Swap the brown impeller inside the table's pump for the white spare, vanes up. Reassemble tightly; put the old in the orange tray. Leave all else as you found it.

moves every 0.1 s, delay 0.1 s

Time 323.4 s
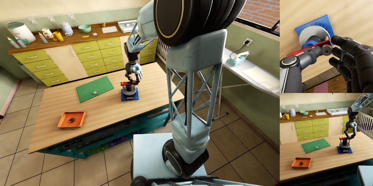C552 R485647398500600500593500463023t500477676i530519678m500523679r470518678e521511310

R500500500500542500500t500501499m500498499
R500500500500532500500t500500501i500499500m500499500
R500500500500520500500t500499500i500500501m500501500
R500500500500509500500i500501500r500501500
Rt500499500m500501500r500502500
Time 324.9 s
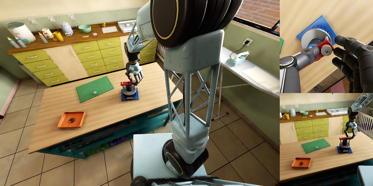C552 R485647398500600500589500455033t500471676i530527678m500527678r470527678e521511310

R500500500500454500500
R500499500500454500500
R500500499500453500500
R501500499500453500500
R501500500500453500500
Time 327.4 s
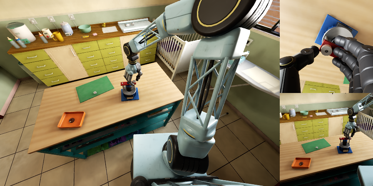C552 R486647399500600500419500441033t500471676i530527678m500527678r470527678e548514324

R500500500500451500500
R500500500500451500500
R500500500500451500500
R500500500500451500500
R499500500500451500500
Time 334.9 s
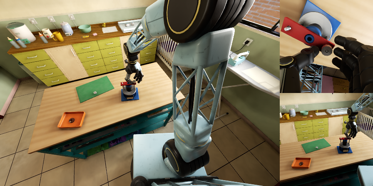C552 R485647398500600500576500564034t500470676i530526678m500528678r470527678e528511314

R500500500500455500500
R500500500500455500500
R500500500500455500500e513502506
R501500500500454500500
R501500500500453500500
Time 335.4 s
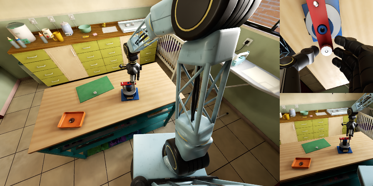C552 R485647398500600500505500600034t500470676i530526678m500528678r470527678e533511316

R500500500500453500500
R500500500499453500500
R501500500499453500500
R501500500500453500500
R500500500500453500500
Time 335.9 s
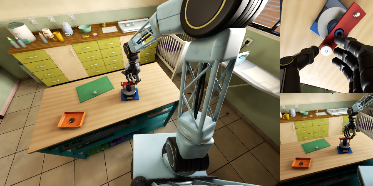C552 R485647398500600500428500570034t500470676i530526678m500528678r470527678e539512319

R500500500500453500500
R500500501500453500500
R500500500500453500500
R500500500500453500500
R500500501500453500500e516505510
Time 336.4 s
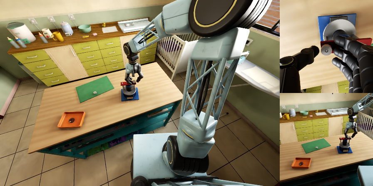C552 R485647398500600500400500492034t500470676i530526678m500528678r470527678e545514322

R500500500500453500500
R500500500500453500500
R500501500500452499500
R500500501500451500500
R500500500500451500500
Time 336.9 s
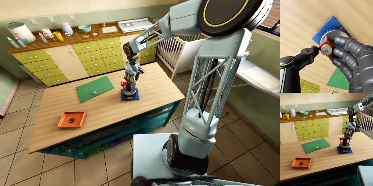C552 R485647399500600500441500419034t500470676i530526678m500528678r470527678e553516328

R501500500500451500500e522510514
R500500499500451500500
R500500500500451500500
R500500500500450500500
R499500500500452500500t500503499i500499500m500498500r500498500
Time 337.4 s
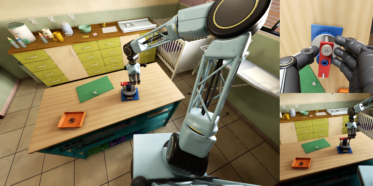C552 R485647398500600500526500404034t500470676i530526678m500528678r470527678e564522334

R500501500500463500500t500506499i500496500m500495500r500496500e523518517
R500501500500477500500t500506500r500496500e523520518
R500500500500489500500i500496500m500495500r500496500
Rt500499500i500501500m500499500r500501500
Rt500503499i500499500m500498499r500499500
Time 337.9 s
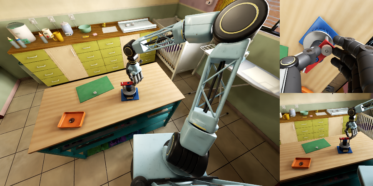C552 R485647398500600500574500433025t500476676i530523678m500524678r470523678e574530342

R500500500t500508497i500498499m500496498r500497499
R500500500500503500500t500509497i500496499m500495498r500496499
R500500500500512500500m500494498r500496499
R500500499500523500500
R501500499500536500500t500507498i500498500m500493499
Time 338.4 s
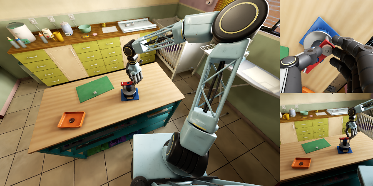C552 R485647399500600500570500428022t500478675i530520677m500524678r470520677e574529342

R501499499500546500500t500508497m500492498r500498499
R501499499500551500500t500509497i500497499r500497499
R501500499500552500500t500510497m500492498
R501500499500551500500
R500499498500550500500m500491498
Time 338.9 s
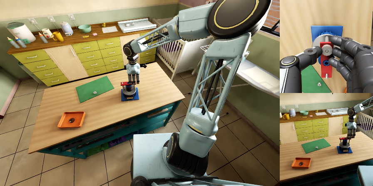C552 R485647399500600500498500400021t500478675i530517676m500523678r470516676e563521334

R500499498500550500500i500499500r500499500
R500500498500550500500
R500500498500549500500
R500500499500549500500t500509497e485494490
R500500499500549501500t500507498i500501501m500492498r500501501
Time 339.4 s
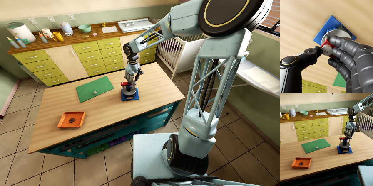C552 R486647398500600500421500439021t500479675i530516676m500523679r470515676e552516327

R500500499500549501500t500506498m500493498
R499500498500548500500i500502501r500502501
R499500499500547500500t500505498m500494498
R499500499500546500500t500504499i500502500r500502500
R499500499500547500500t500503499
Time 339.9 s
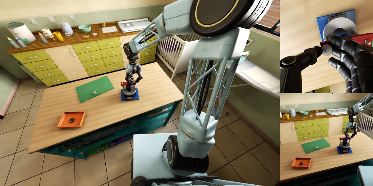C552 R486647398500600500402500521022t500478675i530518677m500523679r470517677e545513322

R499500499500547500500t500504499
R499500499500547500500t500505498
R499500499500547500500t500507498i500499500m500493498r500499500
R499500500500547500500t500508498i500498500m500492498r500498500
R500500500500547500500
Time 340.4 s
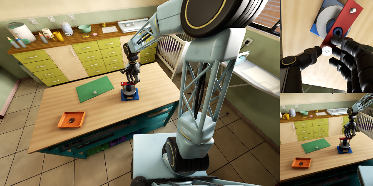C552 R485647398500600500452500587022t500478675i530519677m500523679r470518677e538512319

R500500500501547500500
R500500500501547500500t500505498m500493498
R500500500500546501500t500503499i500501500m500494498r500501500
R500500500500546501500t500502499i500502500r500502500
R500500500500547500500t500501500i500502501m500495499r500503501
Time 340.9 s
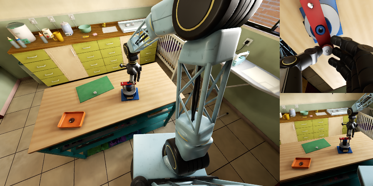C552 R485647398500600500533500594022t500479676i530517677m500524679r470517677e533511316

R500500500500547500500i500502501e493499497
R500500500500547500500t500503499i500500501m500493498r500500501
R500500500500547500500m500494498
R500500500500547500500t500503499
R500500500500547500500t500501500i500501500m500496499r500501500
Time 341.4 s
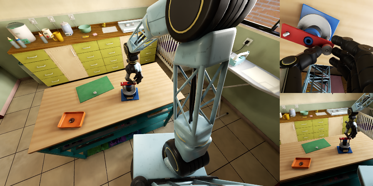C552 R485647398500600500593500537022t500478676i530519678m500523679r470519678e528511314

R500500500500547500500
R500500500500547500500
R500500500500547500500i500501500
R500500500500547500500r500501500
R500500500500544500500t500501500m500498500
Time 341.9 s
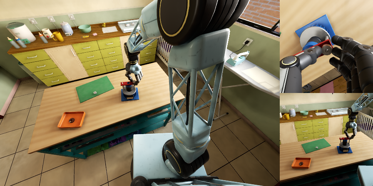C552 R485647398500600500589500455023t500477676i530520678m500523679r470519678e523511311

R501500500500535499500m500499500r500499500
R501500500500524499500t500499500m500501500r500499500
R500501500500512500500r500501500
R500501500500504500500t500499500i500501500m500502500r500502500
R501500500t500499500i500502500
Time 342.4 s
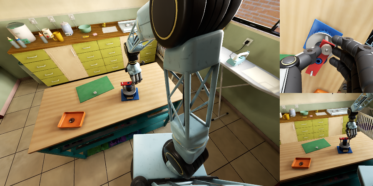C552 R485647398500600500553500415025t500476676i530520678m500524679r470519678e520511310

Rt500496500i500504500m500504500r500504500
Rt500493499i500506500m500504499r500506500
R500500500500493500500t500495499m500502499
R500500500500484500500t500498499
R500499500500472500500
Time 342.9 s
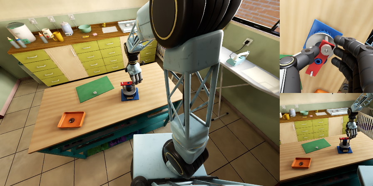C552 R485647398500600500555500416034t500471676i530526678m500528678r470526678e520511310

R500499500500462500500
R500499500500456500500
R500500500500454500500e513500506
R501500500500454500500
R501500500500454500500
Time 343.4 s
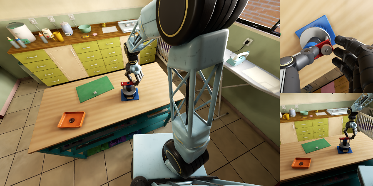C552 R485647398500600500595500469034t500471675i530527678m500528678r470527678e524511312

R500500500500454500500
R500500500500454500500
R500500500500455500500
R501500500500455500500
R500500500500454500500
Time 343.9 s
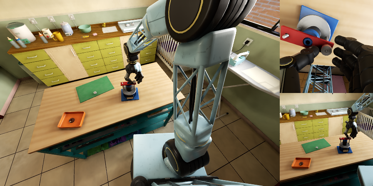C552 R485647398500600500587500549034t500471675i530527678m500528678r470527678e529511314

R501500500500454500500
R500499500500454500500
R500499499500454500500
R501500500500454499500
R501500500499455499500t500499500
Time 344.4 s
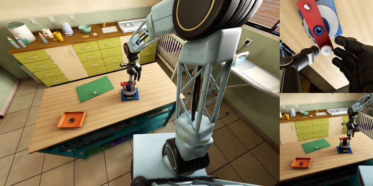C552 R485647398500600500522500597034t500471675i530527678m500528678r470527678e534511316

R500500500499461500500t500503500i500496500m500496500r500496500
R500500500500471500500t500504500i500495500m500495500r500495500
R501500500500482500500i500495500m500495500r500495500
R500500500t500504500i500496500m500495500r500496500
Rt500504501m500499500
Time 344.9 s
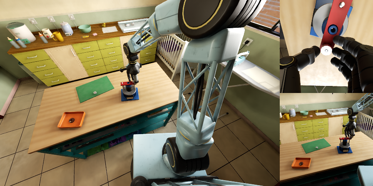C552 R485647398500600500462500593027t500474675i530523678m500524678r470523678e537512318

Rt500501500i500499500m500499500r500499500
Rt500504498i500498499m500497499r500498499
R500501500500506500500t500509496i500496498m500494497r500496498
R500501499500515500500t500510496i500495498m500493497r500495498
R500500499500527500500t500510497i500495499m500492498r500495499
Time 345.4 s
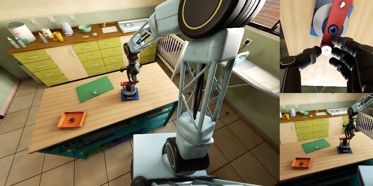C552 R485647398500600500467500594022t500477675i530518677m500522678r470518677e537512318

R500500500500537500500
R499500500500543500500m500490498e494499496
R499500500500546500500r500498500
R500500500500546500500i500499500m500489497r500499500
R499500500500545500500t500507498
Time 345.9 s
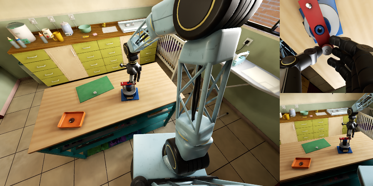C552 R485647398500600500536500593022t500479675i530514676m500523678r470514676e533512316

R500500500501545500500t500506498i500500501m500491498r500501500
R500500500501541500500t500505499i500501501m500492498
R500501500500532500500t500504499r500502501
R500501501500521500500t500503499i500502500m500492498
Rt500501500m500493498r500502501
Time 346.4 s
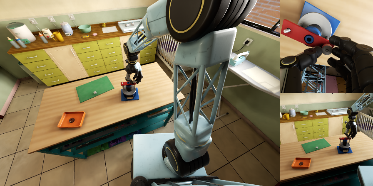C552 R485647398500600500587500549022t500478675i530515677m500523679r470515677e529511314

Ri500502500m500494498
R500501500500500500500t500500501r500502500
Ri500501501m500495499
Rt500501500
R500501499501502499500t500505498i500499500m500492498r500499500
R499501499502507496500t500511496i500495498m500489497r500495499
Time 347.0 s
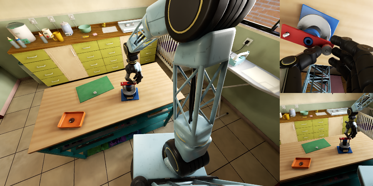C552 R485647398500600500590500544022t500477676i530517678m500523679r470517677e528511314

R499501499502514495500t500515494i500493497m500487496r500493498
R499502500501521496500t500513495i500495498r500495498
R500502500500527499500i500497499m500486495r500497499
R500502501500532500500t500510496i500499500
R500502501500531500500t500509497m500486496
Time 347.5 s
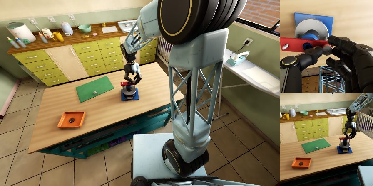C552 R485647398506600501599494512020t500480674i530511675m500523679r470511675e524512313

R501502500500525500500r500500501
R501502500500520500500t500508498i500501501m500487497r500501501
R501502500500518500500m500488497
R501502500499515500500t500507498r500501500
R501503500499509500500t500505498i500501500m500488496r500502500
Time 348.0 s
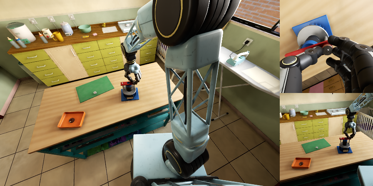C552 R485647399506600499596494472021t500480675i530512676m500524679r470511676e522512313

Rt500504499i500502501m500489497
Rt500504499r500502501
Rt500505499m500487496
R501502501500504500500
R501502501500511500500
R501503502500516500500m500488496
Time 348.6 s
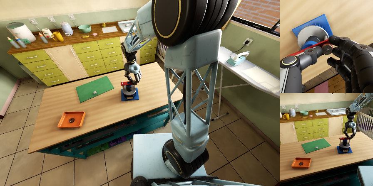C552 R485647398505600498594494466022t500479675i530513677m500524679r470513677e521512313

R501503502500518500500
R502502503500515500500t500504499
R502502502500508499500
R502502502500503499500i500501500m500489497
hold
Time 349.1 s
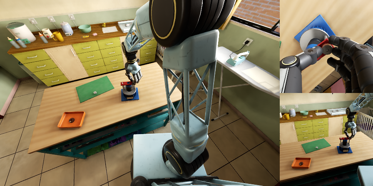C552 R485647399505600496583494445022t500478675i530513677m500523679r470513677e520513313

hold
Rt500502499m500494498
Rt500501500m500499500
Rt500499500m500501500r500501500
Ri500501500
R501502500t500499500m500501500r500502500
Rt500499500i500502500r500502500
